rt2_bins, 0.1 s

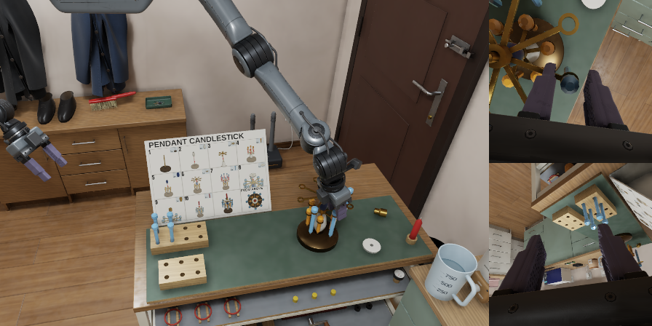R 349 -147 299, 21 57 -79, -94 34 0, 60. L 447 678 218, -12 28 -95, 93 37 -1, 34. Base. Camera 1217 373 1016, -78 3 -63, 3 100 2

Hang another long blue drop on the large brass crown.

0 128 128 128 128 128 128 92 129 128 129 128 128 128 163 128 128 128
